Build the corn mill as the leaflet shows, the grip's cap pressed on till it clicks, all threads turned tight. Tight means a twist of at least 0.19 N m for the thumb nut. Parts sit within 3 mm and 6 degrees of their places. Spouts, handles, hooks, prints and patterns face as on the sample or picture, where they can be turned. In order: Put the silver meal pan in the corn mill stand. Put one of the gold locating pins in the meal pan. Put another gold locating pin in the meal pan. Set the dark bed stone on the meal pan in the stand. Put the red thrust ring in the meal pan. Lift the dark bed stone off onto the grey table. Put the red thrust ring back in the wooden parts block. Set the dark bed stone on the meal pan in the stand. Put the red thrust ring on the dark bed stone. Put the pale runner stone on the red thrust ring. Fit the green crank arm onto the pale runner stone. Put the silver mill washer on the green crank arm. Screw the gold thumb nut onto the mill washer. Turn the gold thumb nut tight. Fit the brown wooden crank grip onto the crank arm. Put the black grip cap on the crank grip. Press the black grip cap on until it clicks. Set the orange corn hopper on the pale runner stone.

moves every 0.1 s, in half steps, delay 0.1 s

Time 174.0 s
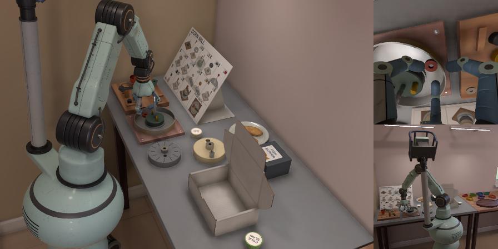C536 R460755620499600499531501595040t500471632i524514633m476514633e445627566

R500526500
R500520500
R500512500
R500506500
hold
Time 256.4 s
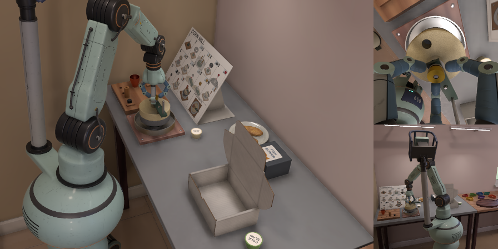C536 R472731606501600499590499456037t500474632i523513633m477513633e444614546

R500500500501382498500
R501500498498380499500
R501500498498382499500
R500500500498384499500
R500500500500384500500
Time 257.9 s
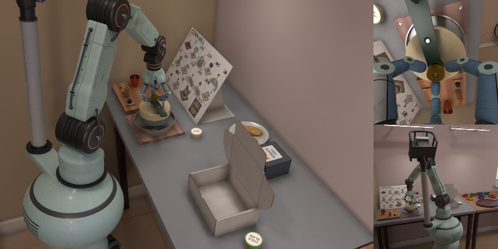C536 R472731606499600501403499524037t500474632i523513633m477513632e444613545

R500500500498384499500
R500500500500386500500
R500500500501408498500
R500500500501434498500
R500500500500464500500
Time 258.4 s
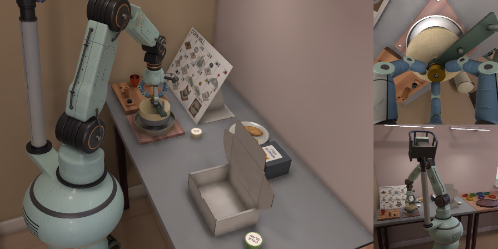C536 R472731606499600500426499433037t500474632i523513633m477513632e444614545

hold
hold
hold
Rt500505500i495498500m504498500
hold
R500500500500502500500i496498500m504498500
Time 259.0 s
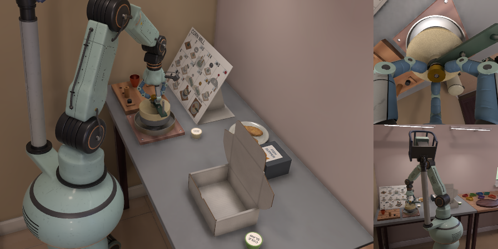C536 R472732606499600500433499426032t500476632i521512633m479512633e444614546

R500500500500506500500t500503500i496497500m504498500
R500500500500524500500i500499500m504498500
R500500500500548500500t500503501m500500499
R500500500500580500500t500500499i496499498m502498498
R500500500500606500500t500502497i491496495m506496496
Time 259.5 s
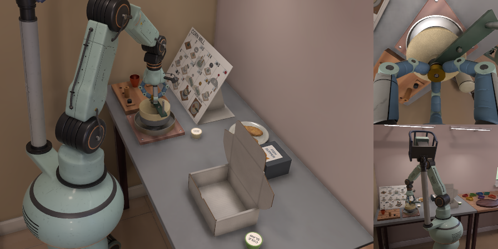C536 R473731606499600500415499447026t500480633i520511633m482511633e444614545

R500500500502616501500t500505495i487494492m510494494
R500500500502618501500t500507496m510495494
R500500500499616502500t500506497m509496495
R500498500499618502500
R500498500502618501500
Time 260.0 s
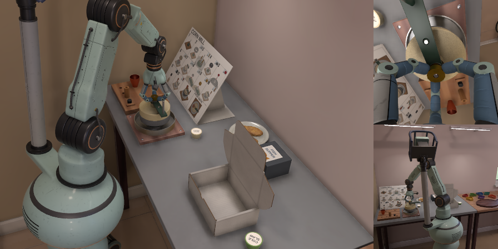C536 R473732606499600500414499550023t500480631i518509632m483509631e444614545

R498498499502618501500
R497498501502618501500
R499500502499618502500
R499500502499616502500
R499498502502616501500
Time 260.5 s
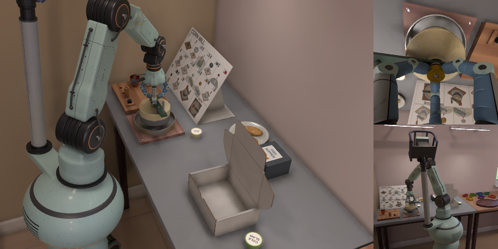C536 R473732606500600501508499600023t500480631i518509632m483508632e444613545

R499498502502618501500
R499500502502618501500
R498500504500618500500
R498498504500616500500
R498498504502618501500i490494494m510497495
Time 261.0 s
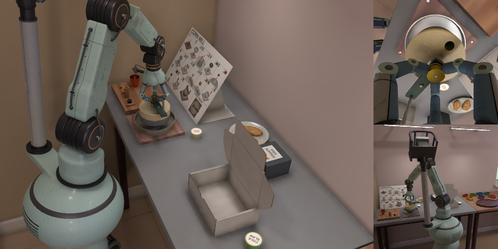C536 R473732606501600500592499538023t500480631i517510632m483509632e444613545

R501500503502618501500
R501500503502618501500
R501498503502620501500
R501498503502618501500
R501500503500618500500
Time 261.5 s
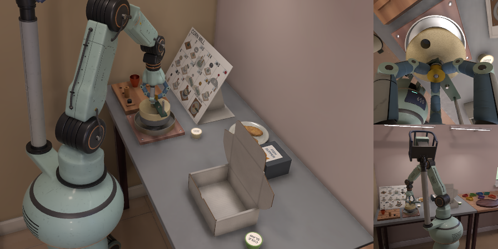C536 R472732606501600499574499433023t500480631i518509632m483509632e444614545

R501500503499616502500
R501500503501616503500
R502500501500592500500
R502498501500566500500
R502500501500536500500
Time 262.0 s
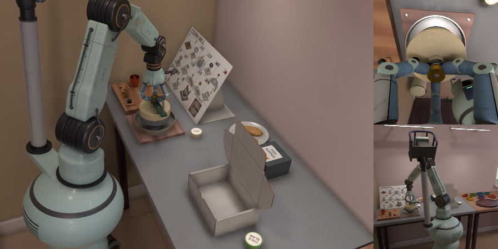C536 R472732606499600499486499401023t500481631i518509632m483509632e444614546

R502500501500512500500
hold
hold
Rt500503499i494497497m505498498
R502498501500494500500t500499500i499500500m501500500
R502498501500474500500t500498500i502501500m498501500
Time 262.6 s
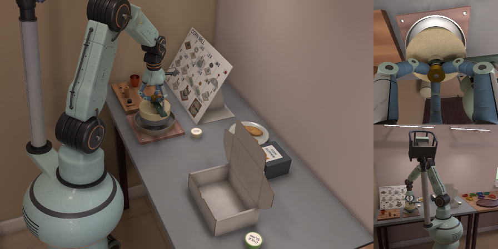C536 R472732606499600499476499403024t500480632i518510633m483509632e444614546

R502500501500450500500t500496500i503502500m497502500
R500500500500418500500t500494500i505502499m496503499
R500500500500394500500m496504500
R500500500501386498500
R500500500501384498500t500499501i501501500m499501501
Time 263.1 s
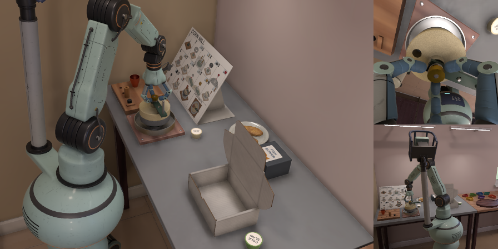C536 R473732606500600499554499416037t500474632i523513632m477513632e444614546

R500500500498382499500
R500502500498380499500
R500502500500382500500
R501500498500382500500
R501500498498384499500
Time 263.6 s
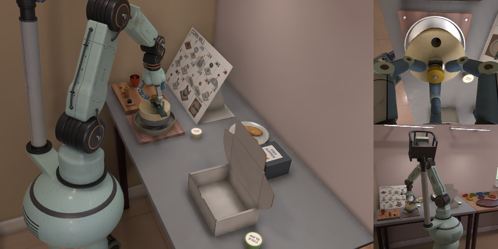C536 R473732606501600500600499499038t500473633i523513632m477514633e444614546

R500500500498382499500
R499500502500384500500
R500500500500382500500
R500500500501382498500
R500500500501384498500
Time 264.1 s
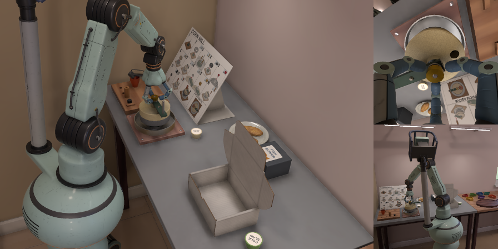C536 R473732606501600501544499590038t500473633i523513632m477513633e444613545

R500500500498382499500
R500500500498382499500
R500500500498382499500
R500500500499384497500
R500500500501384498500
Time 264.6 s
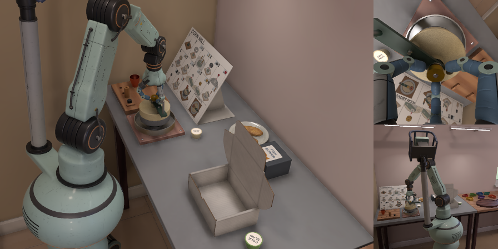C536 R473732606500600501439499579038t500473633i523513632m477513633e444613545

R500500500500382500500
R500500500498382499500
R500500500498382499500
R500500500500382500500
R500500500501386498500
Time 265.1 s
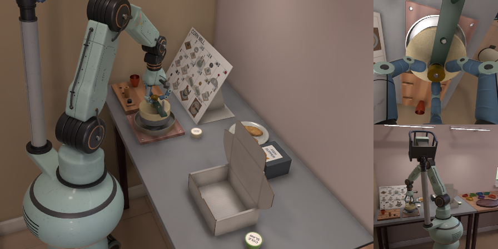C536 R473732606499600500402499481038t500473633i523513632m477513633e444614546

R500500500501406498500
R500500500498434499500
R500500500500464500500
hold
hold
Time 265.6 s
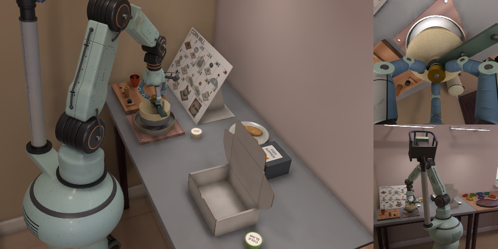C536 R473732606499600500433499425038t500473633i523513632m477513633e444614546

hold
Rt500506500i496498500m504497500
R500500500500502500500
Rt500505500i496498500m505497500
R500500500500506500500t500503500i496498500m505497500
R500500500500524500500t500503500i496498500m502499500
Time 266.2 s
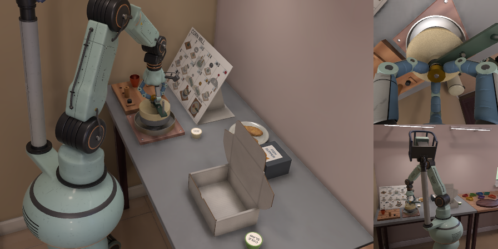C536 R473732606499600500433499426028t500479633i520511633m481511633e444614546

R500500500500548500500t500503500i500501500m500500499
R500500500500580500500t500500498i497498498m504498497
R500500500499606502500t500503497i493496495m508495495
R500500500499616502500t500505495i489494493m511493493
R500500500500616500500t500507495i489494493m511493493
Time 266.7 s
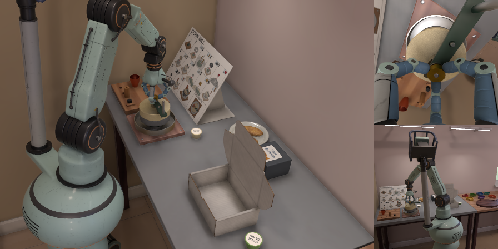C536 R472732606499600500403499476025t500480632i519510632m483510632e444614545

R500500500502616501500t500506496i489495494m510494494
R500498500502616501500
R500498500500620500500
R498498499500618500500
R498498499502618501500
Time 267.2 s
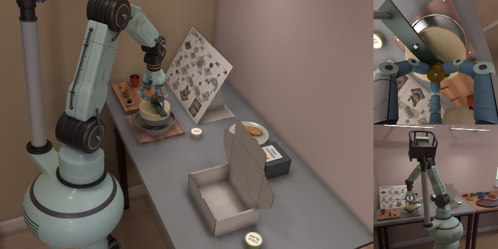C536 R473732606500600501444500583023t500480632i518509632m484509632e444614545

R498500499502618501500
R498500499501616503500
R497498501501618503500
R497498501500618500500
R497500501500618500500
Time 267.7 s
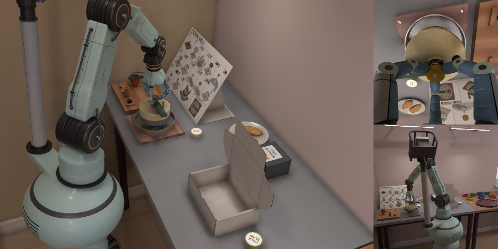C536 R473732606501600501550499587023t500480632i517509632m483508632e444613545

R499500502502616501500
R498498504502618501500
R498498504502618501500
R498500504502620501500
R498500504500618500500
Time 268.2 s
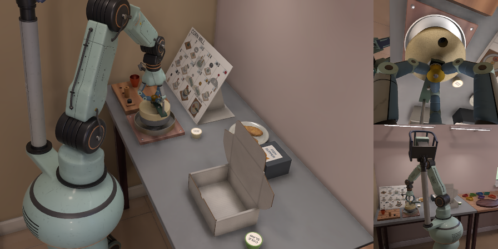C536 R473732606501600500600499505023t500480631i517510632m483508632e444614545

R500498504500618500500
R500498504502616501500i491494494
R501500503502618501500
R501500503502620501500
R501498503502616501500
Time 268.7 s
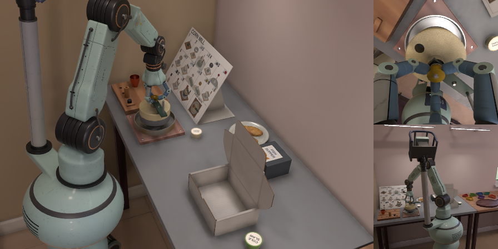C536 R472732606500600499549499413023t500480631i517510632m483509632e444614546

R501498503500594500500
R501500503500566500500
R501498503500536500500
hold
hold
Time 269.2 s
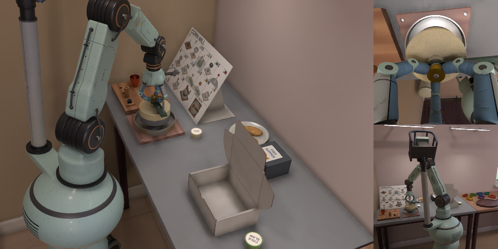C536 R472732606500600499476499403023t500480631i518509632m483509632e444614546

Rt500504498i492495495m508496496
R504498502500494500500t500501500i497498499m503499499
R504498502500474500500t500499500i501500500m499500500
R501500503500448500500t500497500i503501500m498501500
R501500503500418500500t500495500i504502500m496502500
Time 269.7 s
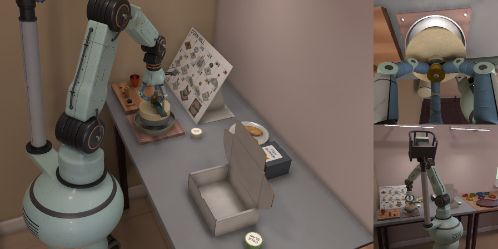C536 R472732606500600499483499401025t500480632i518510633m482510633e444614546

R502500501500394500500t500495500i504503499m495504499
R500500500500384500500
R500500500500384500500i501501500m498502500
R500500500500384500500t500499501
R501500498499382497500
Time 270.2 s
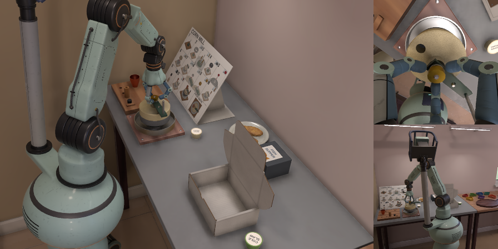C536 R472732606500600499571499429037t500474632i523513632m477513632e444614546

R501500498499382497500
R500500500500382500500
R500500500500382500500
R500500500498384499500
R500500500498382499500
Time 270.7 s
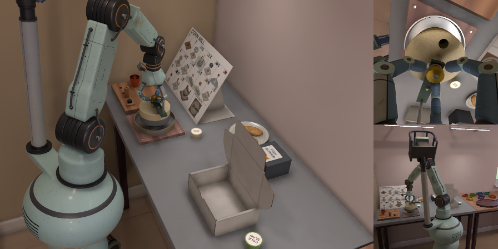C536 R473732606501600500595499532038t500473633i523513632m477513632e444613545

R500500500500382500500
R500498500500384500500
R500498500498382499500
R500500500499382497500
R500500500501382498500
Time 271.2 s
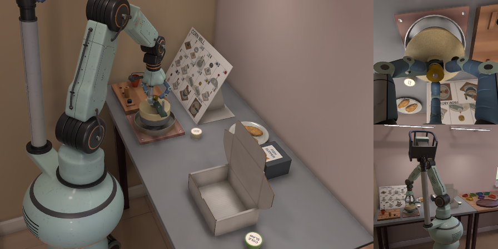C536 R473732606500600501513499599038t500473633i523513632m477513632e444613545

R500500500500382500500
R500500500498382499500
R500500500498384499500
R500500500498382499500
R500500500501382498500
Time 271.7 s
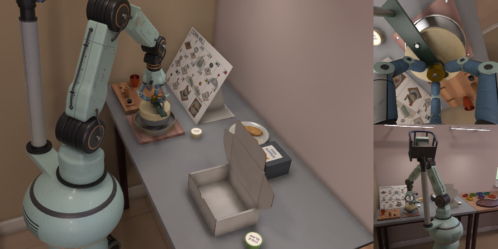C536 R472732606499600501416499555038t500473633i523513632m477513632e444614545

R500500500501382498500
R500500500498384499500
R500500500498386499500
R500500500500408500500
R500500500500434500500
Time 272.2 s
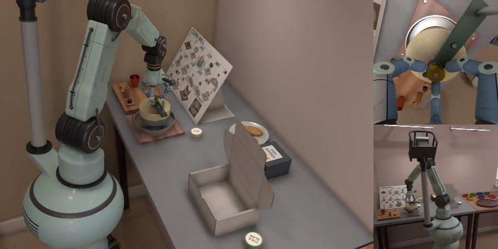C536 R473732606499600499413499450038t500473633i523513632m477513632e444614546

R500500500500464500500
R500500500501488498500
hold
R500498500500500500500
hold
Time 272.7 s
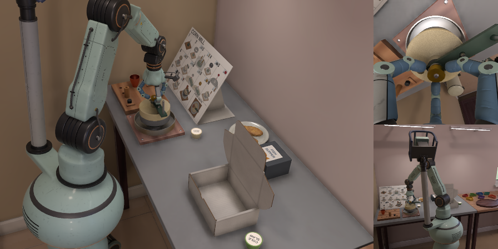C536 R473732606500600500433499425038t500473633i523513632m477513632e444614546

hold
Rt500506500i496498500m504498500
R500502500500502500500
Ri496498500m504498500
R500500500500506500500t500503500i496498500m504498500
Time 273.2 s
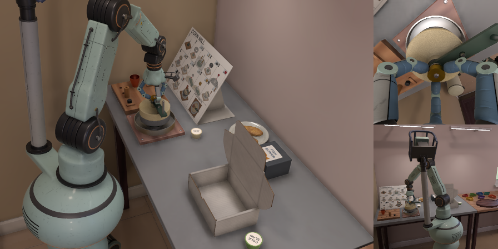C536 R473732606499600499433499426030t500478633i520512632m480512632e444614546

R500498500500524500500t500503500i500500501m504498500
R500500500500548500500t500503500i501500500m500499500
R500500500502578501500t500502498i494497497m505497497
R500500500502602501500t500509493i484491489m514491490
R500500500499610502500t500515489i477487482m521488483
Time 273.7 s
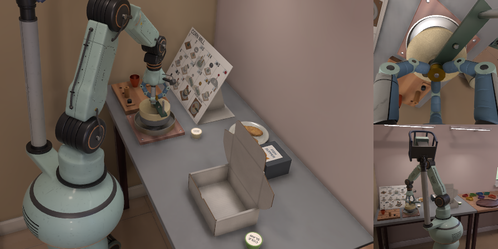C536 R473732606499600500407499464025t500481633i519510633m482510632e444614545

R500500500499612502500t500517487i476486479m523487480
R500498500502614501500m522489482
R498498499502614501500t500516489i476487480
R498498499500614500500
R498498499500614500500
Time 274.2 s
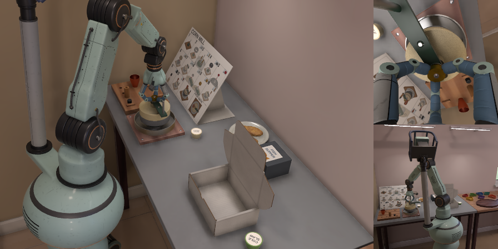C536 R473732606499600501424499565021t500482631i518509631m484508631e444614545

R497498501502614501500
R497498501502614501500
R497498501502614501500
R497498503502616501500
R497498503502614501500
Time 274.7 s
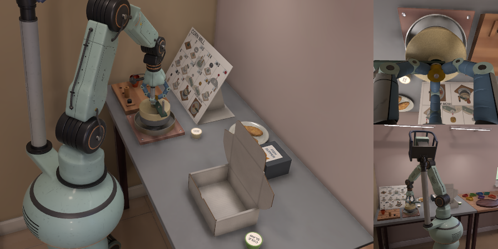C536 R473732606501600501521499598021t500482631i517509631m484508631e444613545

R498498504502614501500
R498498504500608500500
R498498504500600500500
R498498504502586501500
R500498504502572501500
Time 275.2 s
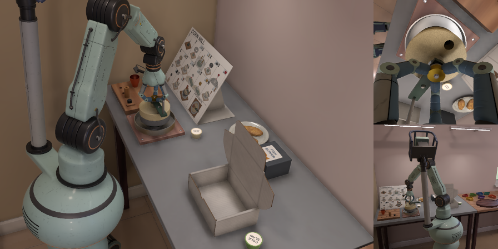C536 R473732606501600500594499535021t500482631i517509631m484508631e444614545

R500498504500568500500
R499498506500568500500
R500498504500566500500
R502498505500566500500
R502498505500568500500
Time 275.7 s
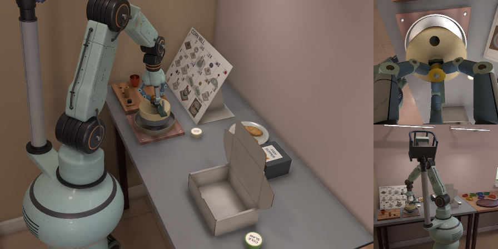C536 R472732606500600499596499472021t500482631i518508631m485509631e444614546

R502498505503570499500
R502498505503568499500
R502498505500568500500
R505498504500568500500i473491480m518486484
R504498502500566500500m517483483
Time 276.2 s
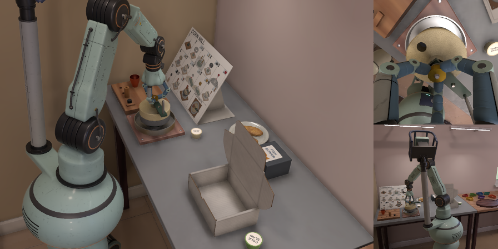C536 R472732606500600499561499421021t500482631i519504631m487514631e444614546

R500498500500554500500t500514491i476497484m516482485
R500498500500540500500t500514490i476499483m515479483
R500498500500522500500t500515489i474500482m515477482
Rt500515490i474501482m514475482
Ri474502482m513474482
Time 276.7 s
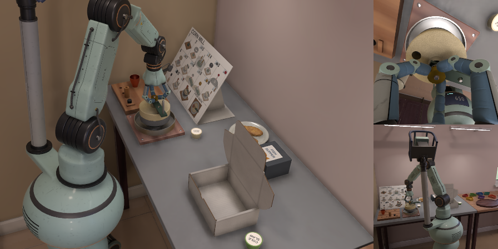C536 R473733606500600499528499404021t500483630i518500630m489517630e444614546

hold
R499498497500504500500i473503482m513472482
R499498497500512500500
R498498499500522500500i473505482m512471481
R498498499500536500500
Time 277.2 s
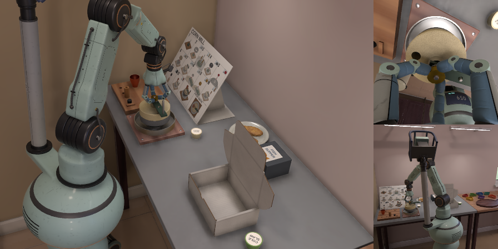C536 R473732606500600499524499403021t500483631i517501630m488517631e444614546

R498498499500548500500i472506482m512470480
R498498499501552498500
R498498499501550498500
R496498498502542501500t501515489i472507482m513469479
R496498498500532500500
